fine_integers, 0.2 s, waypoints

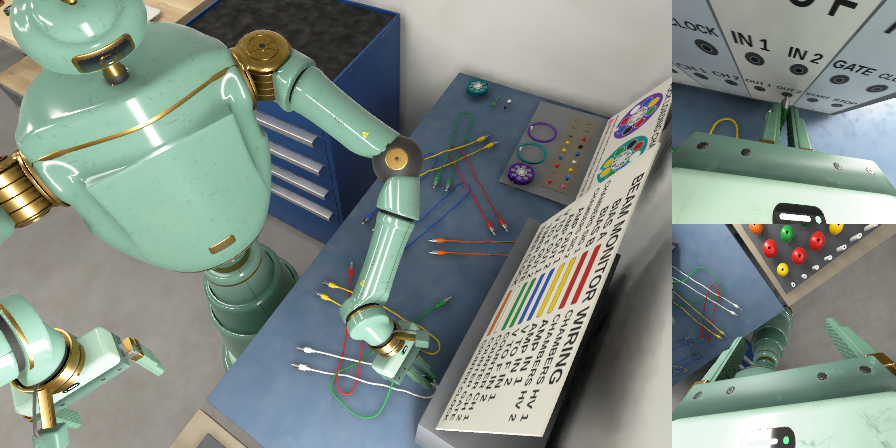R 419 -224 405, 0 0 -100, 0 -100 0, 110. L 594 203 69, 62 26 -74, 37 -93 -1, 11. Base. Camera 746 5 993, -52 23 -82, 55 83 -11
41919,-22360,40538,-31415,-1,16,11000,59378,20346,6866,-27548,-5248,-10563,1068,0,0,0

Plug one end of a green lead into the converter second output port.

41913,-22348,40545,-31416,-1,9,11000,60062,20640,6910,-27509,-5280,-10701,2,23,-7,-3
